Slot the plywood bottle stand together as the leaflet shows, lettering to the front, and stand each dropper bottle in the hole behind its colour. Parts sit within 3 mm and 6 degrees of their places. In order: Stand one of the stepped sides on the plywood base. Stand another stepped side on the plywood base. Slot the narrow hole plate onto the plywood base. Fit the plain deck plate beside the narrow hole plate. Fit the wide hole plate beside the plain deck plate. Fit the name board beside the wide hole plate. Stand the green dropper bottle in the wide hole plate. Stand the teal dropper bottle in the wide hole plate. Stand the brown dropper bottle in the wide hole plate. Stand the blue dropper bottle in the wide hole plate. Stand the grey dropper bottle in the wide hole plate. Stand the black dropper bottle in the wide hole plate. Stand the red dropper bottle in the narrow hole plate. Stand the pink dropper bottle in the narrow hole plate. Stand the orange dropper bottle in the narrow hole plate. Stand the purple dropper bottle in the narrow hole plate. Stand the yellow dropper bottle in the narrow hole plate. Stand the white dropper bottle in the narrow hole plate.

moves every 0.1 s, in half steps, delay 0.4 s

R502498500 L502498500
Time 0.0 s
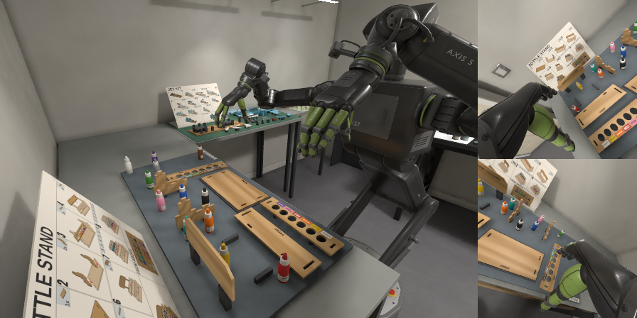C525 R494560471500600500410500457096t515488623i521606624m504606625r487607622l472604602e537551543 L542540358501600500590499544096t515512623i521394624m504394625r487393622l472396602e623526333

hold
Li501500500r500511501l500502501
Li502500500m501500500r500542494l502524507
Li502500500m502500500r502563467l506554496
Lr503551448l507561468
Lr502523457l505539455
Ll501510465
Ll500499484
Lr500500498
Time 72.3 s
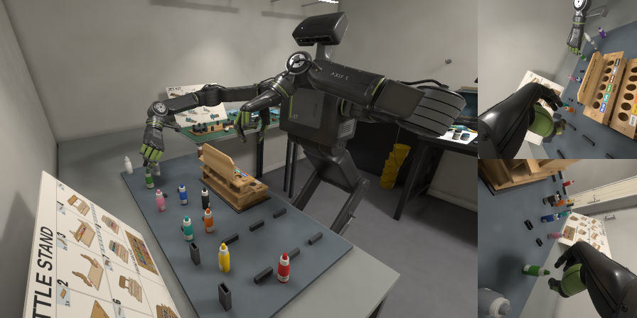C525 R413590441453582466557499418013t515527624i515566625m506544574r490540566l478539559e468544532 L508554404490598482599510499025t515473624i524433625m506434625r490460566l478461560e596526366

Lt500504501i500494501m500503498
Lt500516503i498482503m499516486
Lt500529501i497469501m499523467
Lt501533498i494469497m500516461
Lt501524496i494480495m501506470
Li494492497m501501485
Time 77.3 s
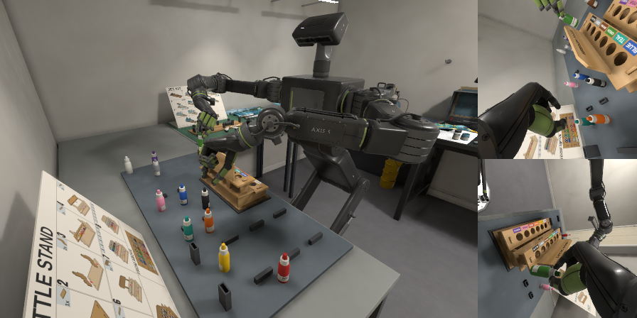C525 R466567459466581452581500441006t515531624i516560625m507545563r490542556l478542551e475535566 L478575383455583468571512430012t515472625i516434626m506457574r490460566l478461560e590542366

R546506422498486498500e484494418 L471540477484532509500
R538512433498490500500 L478544482484528509500
R526518454 L487544488489518506500
R515522473500498500500 L495536495492510502500
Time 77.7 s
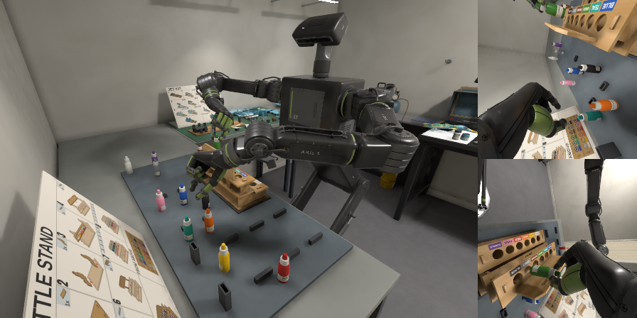C525 R481566444472582449588500452006t515531624i516560625m507545563r490542556l478542551e471531554 L470582377443577471551506415012t515472625i516434626m506457574r490460566l478461560e583548369

R508512490 L500518500496504501500
R502502500 L500504502
R500498502498500500500 L502498502
hold
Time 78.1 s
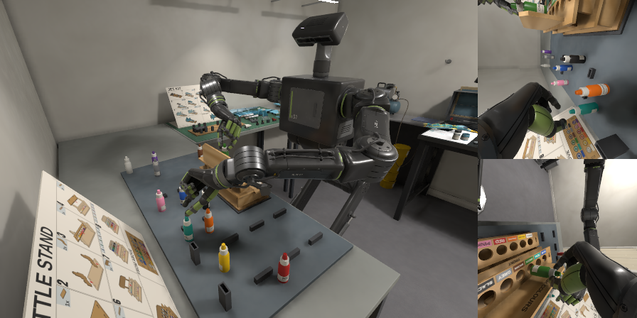C525 R488569431475582448590500457006t515531624i516560625m507545563r490542556l478542551e469531538 L465591373435572476536501407012t515472625i516434626m506457574r490460566l478461560e577556373

R502498502 L502500502
R504500501500500502500 L500510500
R504502501501500504500 L500522500
R504502501 L500528502
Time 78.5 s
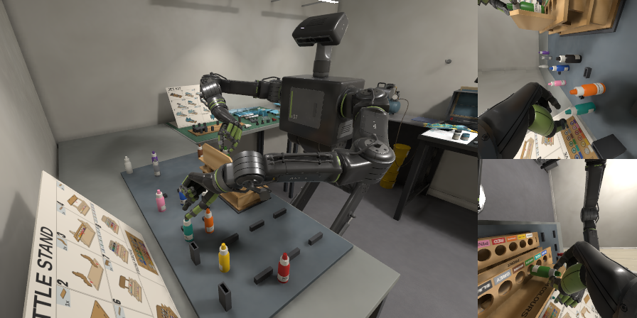C525 R488570430476581447591500458006t515531624i516560625m507545563r490542556l478542551e468532537 L464593374434571476535500406012t515472625i516434626m506457574r490460566l478461560e576557373

R502504502 L500524502t500493500i500506500
R502508502 L502516502e496504503
R500510502 L502510502i500506500
Lt500498499i500504499
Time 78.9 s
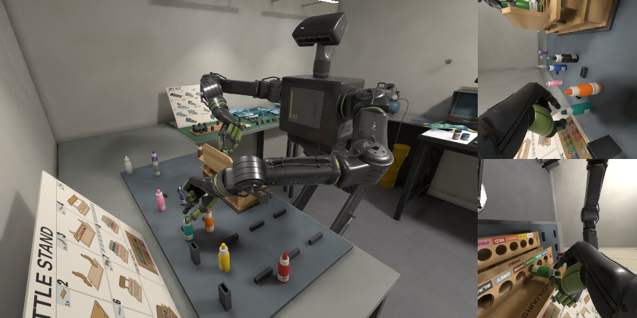C525 R488571430475581447591501458006t515531624i516560625m507545563r490542556l478542551e468531536 L464596373434571475535500406012t515472625i516434626m506457574r490460566l478461560e576559374

Lt501494498i501508497m500500499r500500499l500500499
R502498502 Lt502489497i502512496m500500497r500500497l501500497
Lt502487496i502512496
Lm500500497r500500497l501499497
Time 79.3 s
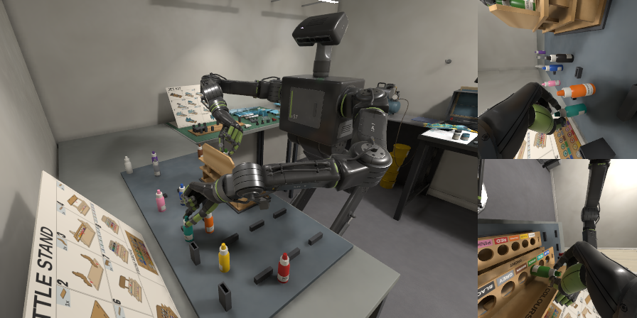C525 R488573430474581447591501458006t515531624i516560625m507545563r490542556l478542551e468532536 L464600373434571475535500406006t514468625i515437626m506457574r490460566l478461560e576560374

Lm500500497r500500497l501500498
R502500502 Lm500500497l500500498
R502514502 Lm500500497r500500497l500500498
R502528502498500500500
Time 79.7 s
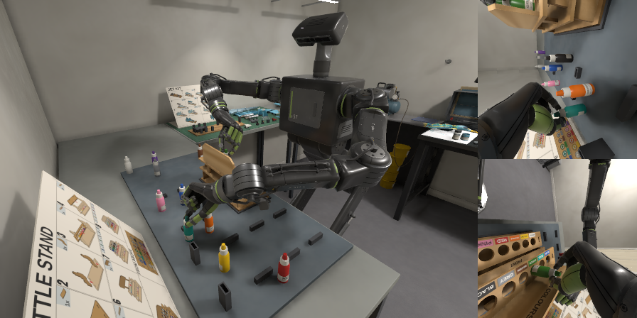C525 R488573430474581447591501458006t515531624i516560625m507545563r490542556l478542551e468532536 L464600373434571475535500406005t514468624i515439625m506456572r490460563l479461557e576560374

R500532502 Lm500500497r500499497l500499498
R500532502 L502494502
R502524502e500506498 L503476504m500500497r500499498l500499498
R502514502t501508498i501493498r500501500 L503452505500502500500
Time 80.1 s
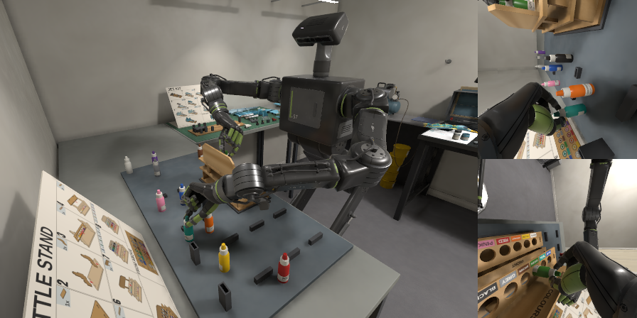C525 R488575430474581448591501458006t515531624i516560625m507545563r490542556l478542551e468533536 L464600373434571475535500406005t514468624i515439625m506456569r490460561l479460555e576560374

Rt500502499i500498499r500501500 L509426513500504500500m500500497r500499498l500499498
R502498502t500499500i500501500r500499500 L517410523500508500500
Rt500497500i500503500r500499500 L525406534500510500500e517456484
R502490502t500497500i500503500 L529410543500510500500m500499499r499499499
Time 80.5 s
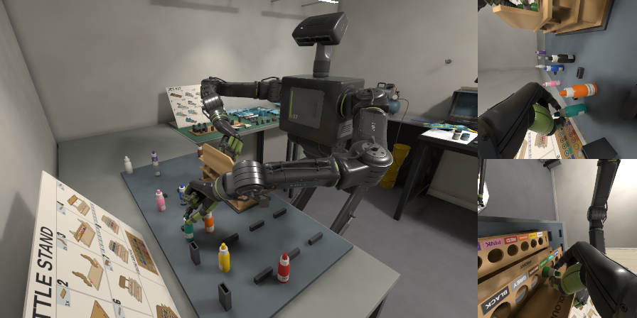C525 R488582430474581447591501458006t515531624i516560625m507545563r490542556l478542551e468536537 L464597374434571476534500406005t515468624i516439625m507456565r490459558l478459552e576559374

R502474502t500497500 L534418550500510500500
R501456504t500499500i499503500m500500502r500499502l500499501 L538426560500512500500
R495448517m500499507r500499506l501498505 L544436569500512500500
R489452537i500502500m500499505r500499505l500499503 L547444572502512500500e522472489
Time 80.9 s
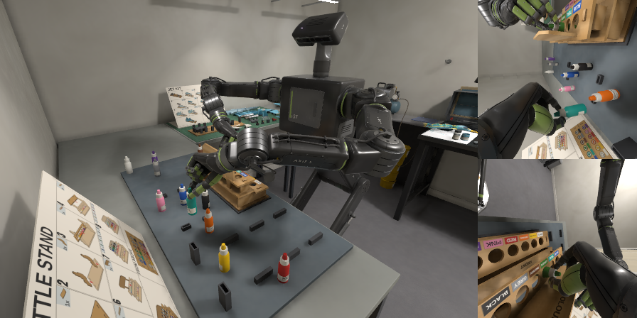C525 R488582430474581447591501458010t515529624i516563625m507545563r490542556l478542551e468536537 L468579379433571479529500404005t515468624i516439625m507456563r490458556l478458551e579551371

R478472565m500497505l501499505e509492564 L550452578502512500500
R469494590m500498504r500500502l500499504 L551456580500512500500
R460506598 L547452580500512500500
R459518600502500498500m500500502r499500502 L546458577500512498500
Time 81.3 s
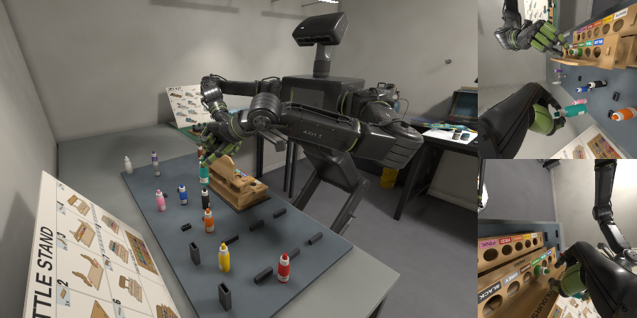C525 R487573432474581447590501457013t515528624i515566625m507544567r491541560l478540554e468533538 L477564392431571485521499402006t515468624i516439625m507455562r490457556l478458551e584545368

R456518596m500501502r499500502l500500501 L540458567500510500500
R456518594r500500502e536514578 L534470557502508500500
R456518594r500500502l501500501e539506574 L524500540502508500500
R453518593m499501501 L517534525500508500500
